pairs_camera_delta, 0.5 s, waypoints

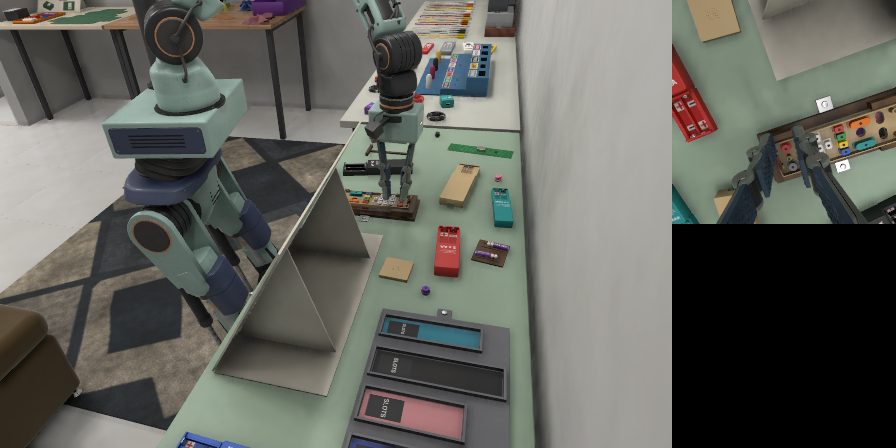R 124 -72 1006, 6 82 56, -94 -15 32, 23. Base. Camera 588, -6 -83 -56

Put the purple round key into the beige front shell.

position x=+32 y=+89 z=-135 rotation rx=-0.4 ry=+0.8 rz=+0.1 | base forward=+0 left=+0 turn_left=+0.0
